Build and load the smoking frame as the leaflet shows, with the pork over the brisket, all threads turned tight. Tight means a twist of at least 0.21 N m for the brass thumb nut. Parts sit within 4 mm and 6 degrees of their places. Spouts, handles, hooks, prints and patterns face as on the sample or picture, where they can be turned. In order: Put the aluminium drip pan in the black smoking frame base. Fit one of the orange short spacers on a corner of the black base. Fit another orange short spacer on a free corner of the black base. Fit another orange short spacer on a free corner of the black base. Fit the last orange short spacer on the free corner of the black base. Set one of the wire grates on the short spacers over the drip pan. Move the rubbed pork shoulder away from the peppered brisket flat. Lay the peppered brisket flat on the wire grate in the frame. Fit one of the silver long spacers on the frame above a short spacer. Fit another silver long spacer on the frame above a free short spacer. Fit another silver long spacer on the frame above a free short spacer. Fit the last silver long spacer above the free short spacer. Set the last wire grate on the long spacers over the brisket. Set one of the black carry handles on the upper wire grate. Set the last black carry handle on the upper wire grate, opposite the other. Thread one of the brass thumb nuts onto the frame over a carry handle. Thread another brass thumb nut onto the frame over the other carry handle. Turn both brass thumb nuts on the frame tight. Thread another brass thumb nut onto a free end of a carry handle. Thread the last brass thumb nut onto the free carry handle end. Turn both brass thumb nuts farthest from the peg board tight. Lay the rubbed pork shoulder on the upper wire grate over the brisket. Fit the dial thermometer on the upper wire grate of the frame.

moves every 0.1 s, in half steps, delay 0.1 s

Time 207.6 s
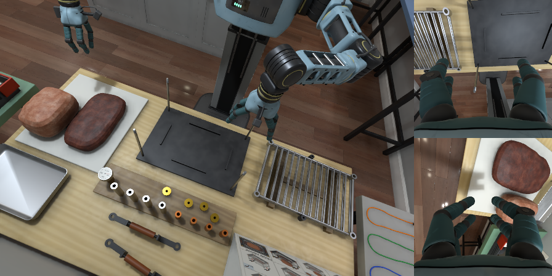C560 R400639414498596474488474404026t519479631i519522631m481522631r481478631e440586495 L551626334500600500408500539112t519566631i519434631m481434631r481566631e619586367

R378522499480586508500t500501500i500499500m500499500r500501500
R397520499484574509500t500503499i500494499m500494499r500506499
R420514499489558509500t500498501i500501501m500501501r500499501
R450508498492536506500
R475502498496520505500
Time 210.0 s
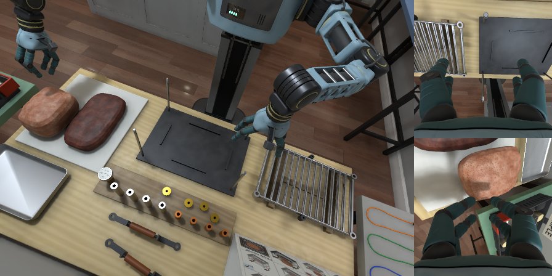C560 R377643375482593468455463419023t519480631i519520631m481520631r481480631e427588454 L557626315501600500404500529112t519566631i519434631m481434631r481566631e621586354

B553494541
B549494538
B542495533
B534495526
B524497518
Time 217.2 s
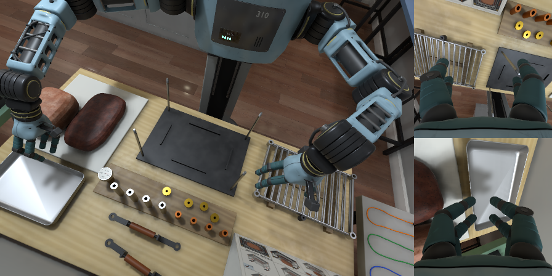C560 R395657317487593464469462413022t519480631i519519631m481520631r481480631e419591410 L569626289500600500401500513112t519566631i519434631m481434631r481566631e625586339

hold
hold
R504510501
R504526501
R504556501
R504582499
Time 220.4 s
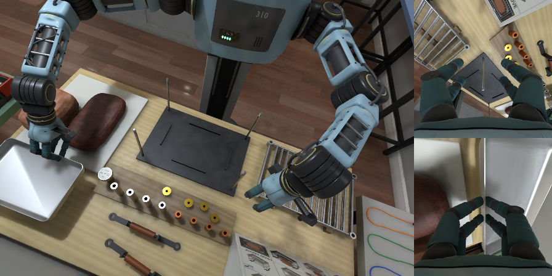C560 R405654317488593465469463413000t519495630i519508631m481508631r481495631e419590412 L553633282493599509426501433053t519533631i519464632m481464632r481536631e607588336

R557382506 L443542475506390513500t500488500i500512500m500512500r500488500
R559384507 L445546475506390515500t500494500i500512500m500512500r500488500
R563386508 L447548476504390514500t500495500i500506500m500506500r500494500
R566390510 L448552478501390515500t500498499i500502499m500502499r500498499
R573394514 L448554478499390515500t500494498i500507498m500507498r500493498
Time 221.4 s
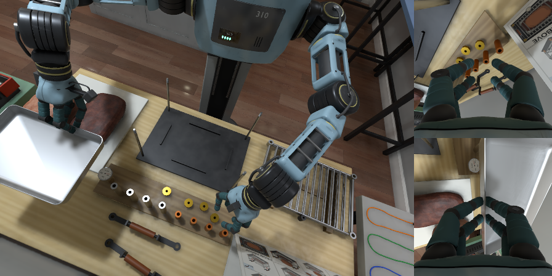C560 R432618321488593465469462413000t519495630i519508631m481508631r481495631e418584413 L533652272475596485551500414029t519522631i519477631m481477631r481523631e599598338

R617454535 L467540491492426510500
R618468537 L478524495494452506500
R620478540
R621486541
R623492541t500516491i500470479m500468478
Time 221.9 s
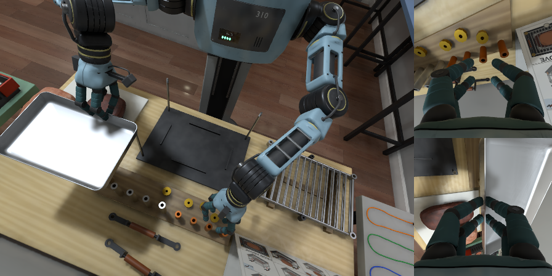C560 R455612329487593465469462413000t519495630i519508631m481508631r481495631e419583408 L528658271478594474577500436029t519522631i519477631m481477631r481523631e595602339

R625494542
R625496542
R623498543e525494426
R623498543e532490418
R623500543e537486413
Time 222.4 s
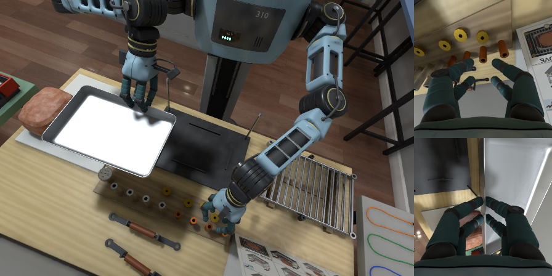C560 R476612336487593465469463413000t519494630i519507631m481508631r481495631e423582396 L528658271479594474577500436029t519522631i519477631m481477631r481523631e595602339

R623500543
R622506545e557478405 L503500503
R622512545e564460410
R618524546e570452416
R613536546e576462418
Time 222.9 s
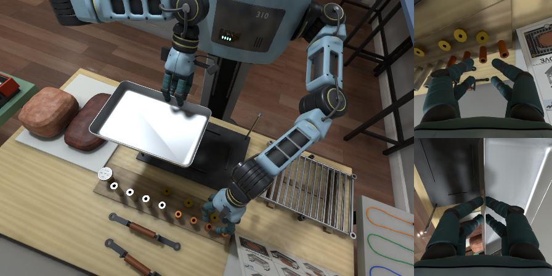C560 R499613343487593465469463413000t519494630i519507631m481508631r481495631e433577379 L529658271478594474577500436029t519522631i519477631m481477631r481523631e596602339

R605550546e581478422
R599564546e583480429
R587578544e580494436
R577590542e580506442
R563600540e571526450
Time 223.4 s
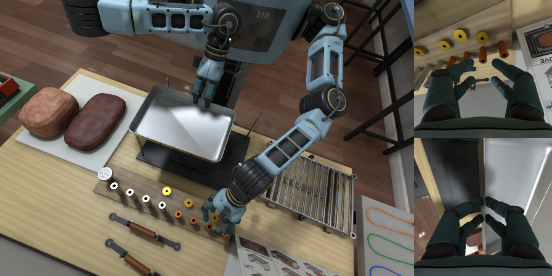C560 R517626351487593465469462413000t519494630i519507631m481508631r481495631e448573365 L529658271478594474577500436029t519522631i519477631m481477631r481523631e596602339

R552606539e565544456
R541612535e558556465 L501498503
R535614533e554562470
R530616531498500499500e550564477 Le496496501
R526612530e544564481
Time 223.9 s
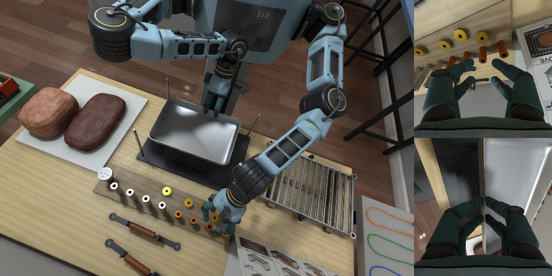C560 R525647357487593465469463413000t519494630i519507631m481508631r481495631e460583357 L529658271478594474577500436029t519522631i519477631m481477631r481523631e595601339

R521598526e536556487
R516576522e530542491
R510546514t500516492
hold
hold
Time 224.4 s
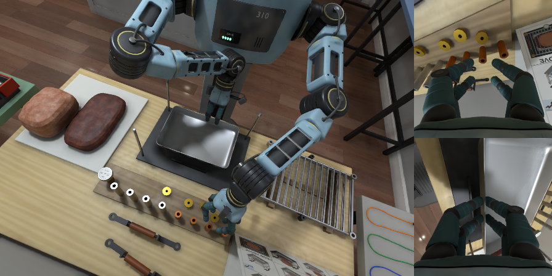C560 R528661361487593464469462413000t519494630i519507631m481508631r481495631e466590355 L529658271478594474577500436029t519522631i519477631m481477631r481523631e596602339

hold
hold
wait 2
R499500502 L501498504
L503498505
hold
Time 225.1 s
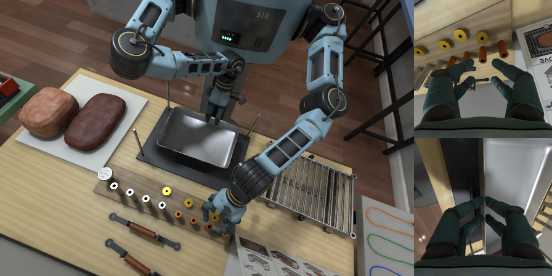C560 R528662361488593464469462413000t519494630i519507631m481508631r481495631e466591355 L529658271478594474577500436029t519522631i519477631m481477631r481523631e596602339

hold
R499498502m500467477
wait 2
R499510502497502503500
R502524501494502504500
R502548501492502506500
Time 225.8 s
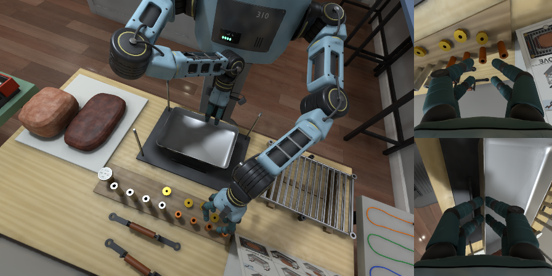C560 R528662361487592464468462413000t519494630i519507631m481508631r481495631e467591355 L529658271478594474577500436029t519522631i519477631m481477631r481523631e596602339

R504564499490502505500
R502570501
R501564503495502503500
R499550502
R499534502t500512494i500476485m500474484r500523486
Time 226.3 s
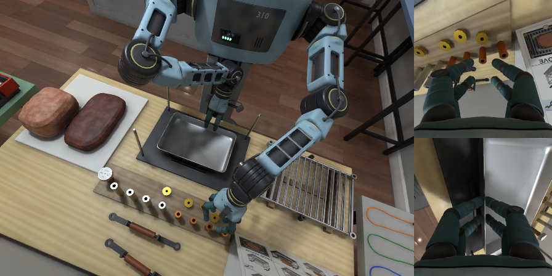C560 R528674360484590460468457415000t519494630i519507631m481508631r481495631e471599355 L529658271478594474577500436029t519522631i519477631m481477631r481523631e596602339

Rt500504498i500491496m500491496r500508496
Rt500499500i500501500m500501500r500499500
Rt500497500i500503500m500503500r500497500
Rt500495500i500505500m500505500r500495500
Rt500491500i500507499m500507499r500489499
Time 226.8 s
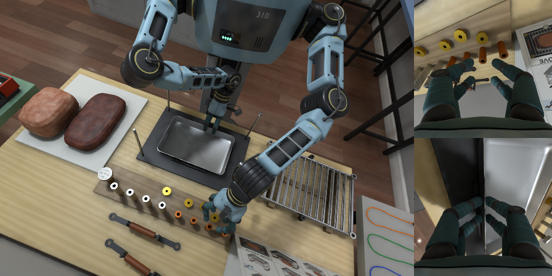C560 R528677360484590460468457416003t519491630i519511631m481512632r481492631e472600355 L529658271478594474577500436029t519522631i519477631m481477631r481523631e596602339

Rt500490501i500506500m500505499r500488500
Rt500490501i500503500r500489500
Rt500491502r500494501
R501498503t500500501r500500501
R504484508t500503500r500503500e503488497 L499510502
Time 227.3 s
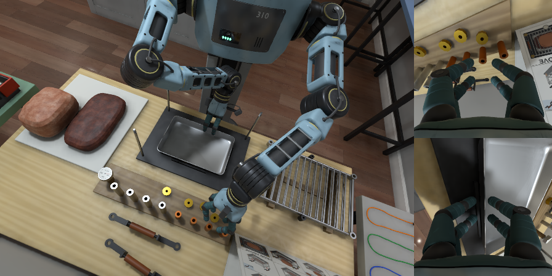C560 R528677360484590460468457416020t519480631i519516631m481516631r481481631e472600355 L529658271478594474577500436029t519522631i519477631m481477631r481523631e596602339

R504466514t500504500r500503500e506480496 L499526502
R499442508 L499554504
R491424497 L499574502497500501500
R472410470 L499578502
R454404442 L499570504
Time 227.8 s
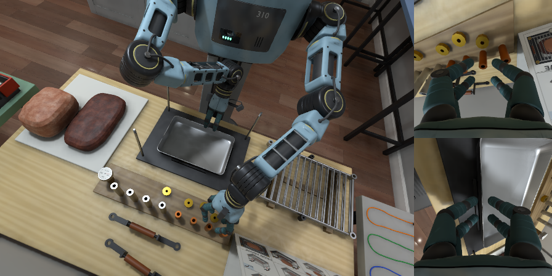C560 R528669361484590460468457416016t519484631i519516631m481516631r481484631e469594355 L529666271478594474577500436029t519522631i519477631m481477631r481523631e594605340

R440398421 L499548504
R434396413e398414542 L499528502t500494500i500507500m500507500r500493500
R433394410 L499512502t500496499i500503499m500503499r500497499
R434394408 L501506503t500495499i500508498m500508498r500492498
R436394409 Lt500495500i500505500m500505500r500495500
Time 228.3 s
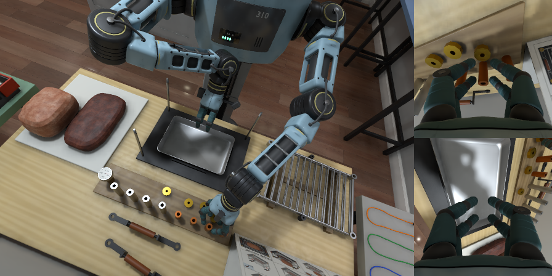C560 R517650346484590460468457415016t519484631i519516631m481517631r481484631e451579362 L528674271478594473577500436021t519518631i519481631m481481631r481519631e592608341

R436396409
R435396411 Lt500496501i500503501m500498501r500502501
R436402413 Lt500496500i500504500m500498500r500502500
R446416427 Lt500498499i500504498m500505498r500495498
R461438447e482476523 Lt500495498i500508497m500512497r500488497
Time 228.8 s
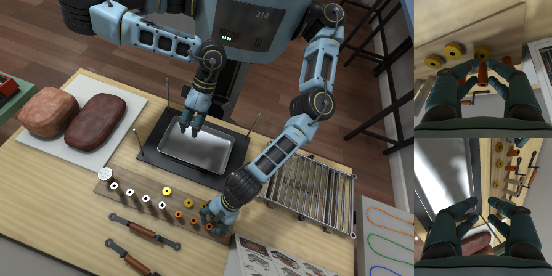C560 R504630328484590461468457415015t519484631i519516631m481517631r481484631e440571372 L528674271478594473577500436008t519512631i519487631m481483631r481518631e592608341

R477460469 Lt500496498m500511497
Lr500490497
hold
hold
hold
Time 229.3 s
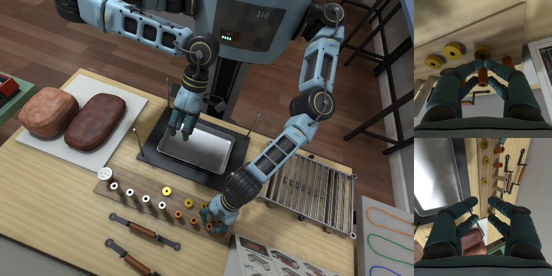C560 R500624323484590460468457416015t519484631i519516631m481517631r481484631e439569374 L528674271478594473577500436000t519508629i519493629m481485631r481515631e591608341

hold
hold
hold
R504500501
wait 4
L503482503
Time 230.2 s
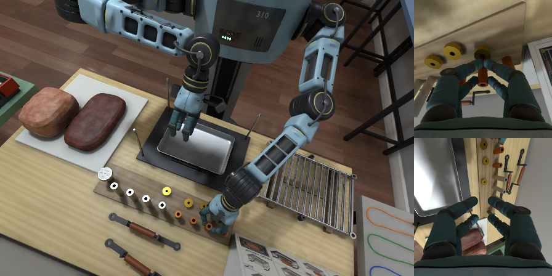C560 R500624323484590460468457416015t519484631i519516631m481517631r481484631e439569374 L528674271478594473577500436000t519508629i519493629m481485631r481515631e591608341

L505462504500504500500
L517428506500520500500
L529400508500538500500
L547380510500556500500
L558368511500570500500
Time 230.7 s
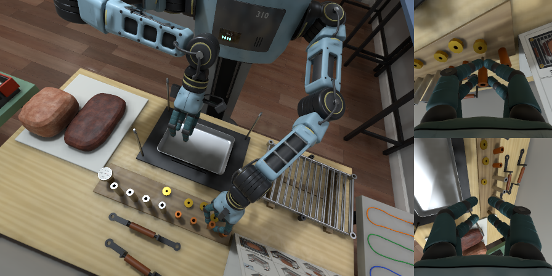C560 R500624323484590460468457416015t519484631i519516631m481517631r481484631e439569374 L531662271475594477567500425000t519508629i519493629m481485631r481515631e599604339

L563362513500578500500
L566362516500582500500
L569368527500588500500
L573376541499592502500
L578394564501598503500
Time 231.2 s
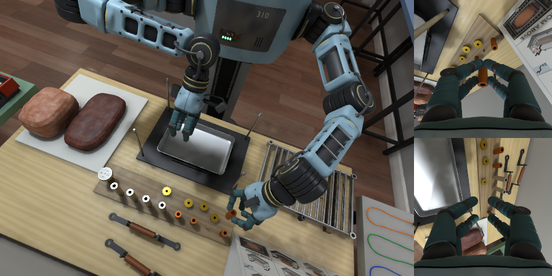C560 R500624322484590460468457416015t519484631i519516631m481517631r481484631e439569374 L544637275466594492520499402000t519508629i519493629m481485631r481515631e612595337

L581416586501600503500
L580444607502596501500
L575466622502590501500
L568482632502578501500
L561488639503568499500
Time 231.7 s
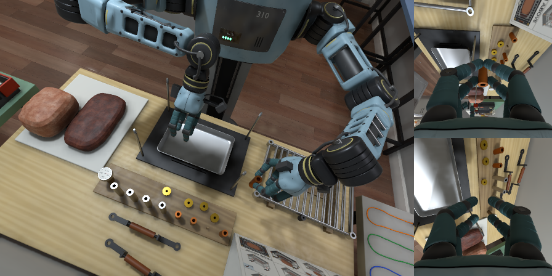C560 R500624322484590460468457416015t519484631i519516631m481517631r481484631e439569374 L558626294467594513461499408000t519508629i519493629m481485631r481515631e628593341

L553488644503554499500
L545488648503542499500
L537484649502530501500
L532484652
L525480652
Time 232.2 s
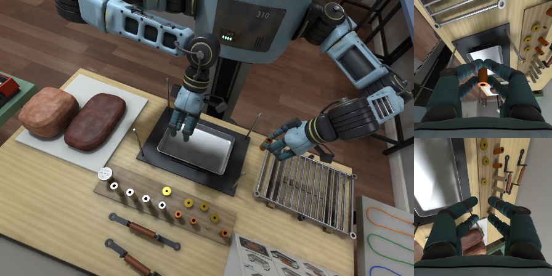C560 R500624323484590460468457416015t519484631i519516631m481517631r481484631e439569374 L566623321472594520438498422000t519508629i519493629m481485631r481515631e643595350

L523480651504506499500
L520480644
L517486632
L513498601
L509512568
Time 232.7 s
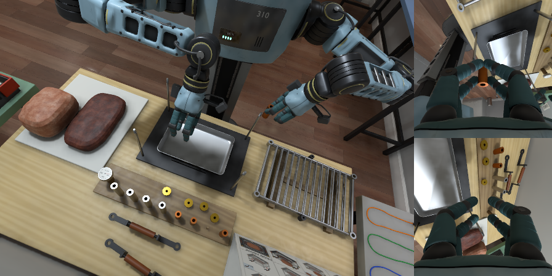C560 R500624323484590460468457416015t519484631i519516631m481517631r481484631e439569374 L570621347473594521436499423000t519508629i519493629m481485631r481515631e654593359

L504514537
hold
hold
hold
hold
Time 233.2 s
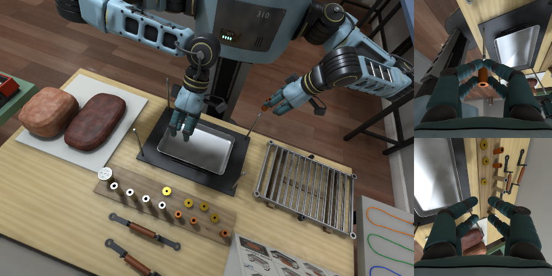C560 R500624323484590460468457416015t519484631i519516631m481517631r481484631e439569374 L571622352473593523436500423000t519508629i519493629m481485631r481515631e655594361

L498510499499500497500
L497518497
L495526496
L496526499
L497524501
L499520502498498499500
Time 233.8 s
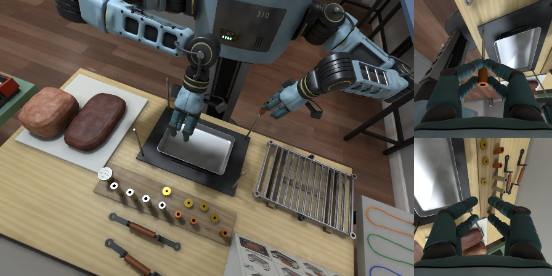C560 R500624322484590460468457416015t519484631i519516631m481517631r481484631e439569374 L570627351474594522436500423000t519508629i519493629m481485631r481515631e655595361

L499514502
hold
hold
hold
hold
R500506494504492501500t500494500i500506500m500506500r500494500 L499514502
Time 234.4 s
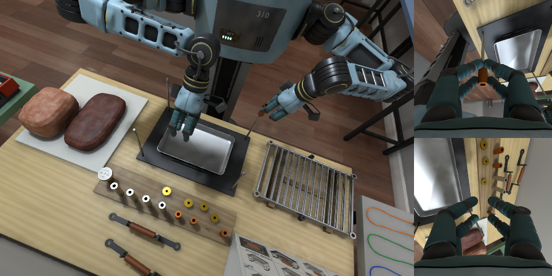C560 R500624322484590460468457416015t519484631i519516631m481517631r481484631e439569374 L570629351474594522436500423000t519508629i519493629m481485631r481515631e655596361

R502514482508484503500i500507500 L499534502
R503532459515466505500t500495500 L499568502
R504550436520450509500 L499596502
R507566416527434515500i500501500 L501618503
R507576403529426520500 L501628503
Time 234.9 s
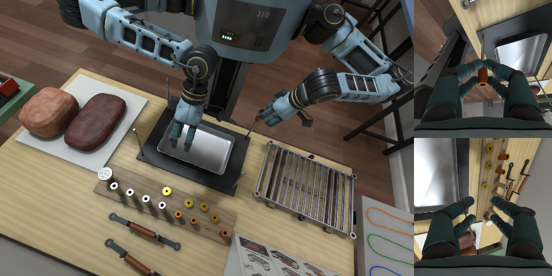C560 R501630314488593466490465407028t519478631i519523631m481522631r481478631e442572370 L570642351474594522436500423000t519508629i519493629m481485631r481515631e656600363

R510580396528420524500 L501634503
R511582392525416527500 L501634503
R511584392521414530500e594534441 L501626503
R512584394518414534500 L501614503
R510580400514418534500 L501588503
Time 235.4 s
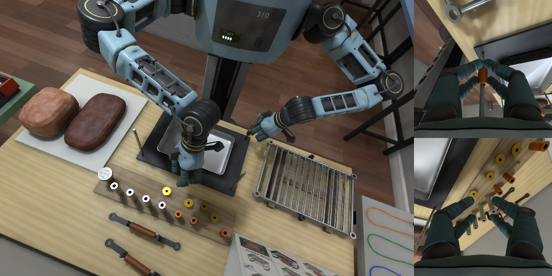C560 R503648292485596477550488414028t519478631i519523631m481522631r481478631e457579359 L570668351474594522436500423000t519508629i519493629m481485631r481515631e655608366

R510572408508426532500 L501560504
R507558429504440527500 Lt500503501i500497501m500506498r500495498
R506540449500456519500 Lt500510502i500490502m500498499r500502499
R503522472498474512500 L499500502t500513502i500485503m500493500r500507500
Lt500511501i500487502m500493500r500507500
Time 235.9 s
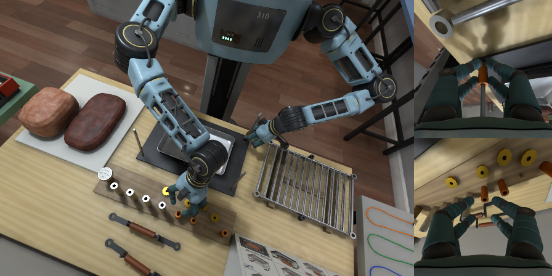C560 R505658280479594474576500435028t519478631i519523631m481522631r481478631e472586354 L570674351474594522436500423019t519519631i519483631m481481631r481519631e655611367

hold
Li500496500
Lr500501500
R499500502
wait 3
R497498501 L497500501
R495500503
hold
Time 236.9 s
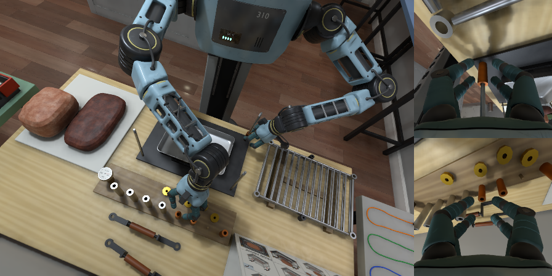C560 R505658279478594474577500436028t519478631i519523631m481522631r481478631e472587354 L570674351474594522436500423029t519523631i519477631m481477631r481523631e655611367

hold
hold
R499498502
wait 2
R499510504 L506492496
R497526503 L515480488
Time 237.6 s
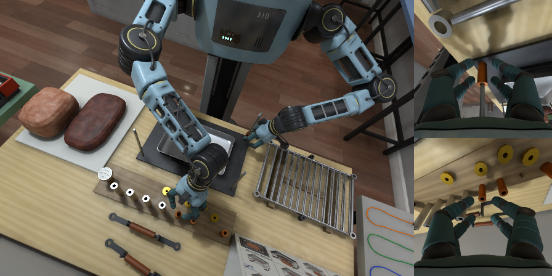C560 R504658279478594474577500436028t519478631i519523631m481522631r481478631e472587354 L570674350474594522436500423029t519523631i519477631m481477631r481523631e655611367

R497554503 L523456482
R497574503 L525430481
R499578504 L517402487e516456497
R499566504 L509382492
R499546504 L503368499
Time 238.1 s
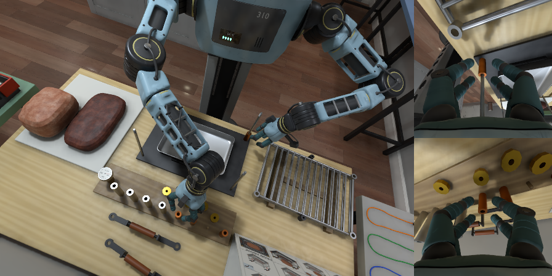C560 R504670279478594474577500436028t519478631i519523631m481522631r481478631e475594354 L574661347474594521437500423029t519523631i519477631m481477631r481523631e658604368

R499526504500500500500t500507500i500494500m500495500r500506500 L499364502
R499512504t500512500i500488500m500489500r500512500 L499366504
R499506504t500506500i500494500m500494500r500506500 L499374504
Rt500504498i500493498m500493498r500507498 L499396504
Rt500503498i500494497m500493497r500508497 L499422504
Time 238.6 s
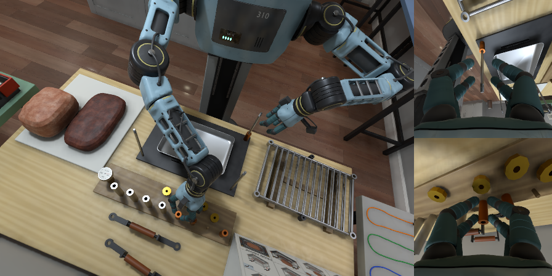C560 R504674279478594474577500436011t519487631i519514631m481516631r481485631e476596354 L574636347474594521437499423029t519523631i519477631m481477631r481523631e658597365

Rm500493497 L497452503
Rr500507497
Rm500493498
hold
hold
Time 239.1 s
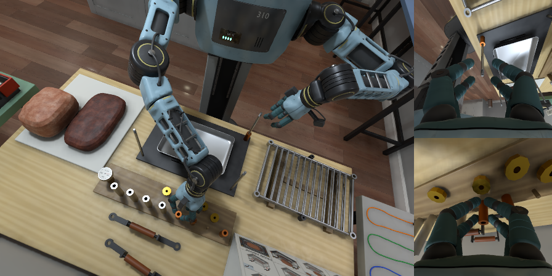C560 R504674279478594474577500436003t519489630i519509628m481516631r481485631e476596354 L574630347474594522436500423029t519523631i519477631m481477631r481523631e658596364

hold
R499484502
R498466506e492476497
R494438525500506500500e468454500
R488416549500510500500
R482402574500518500500
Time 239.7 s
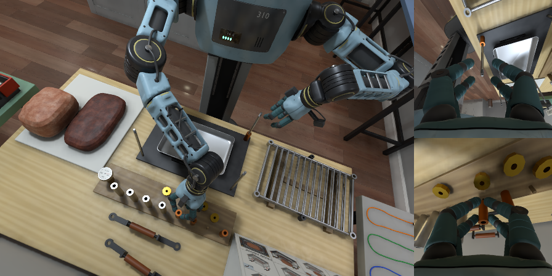C560 R504667282478594474575500434003t519489630i519509628m481516631r481485631e472590354 L574631347474594522436500423029t519523631i519477631m481477631r481523631e658595364

R476396591500522500500
R475396599500524500500
R474396603502526501500e427432535
R476396604502526501500
R473396605502526501500
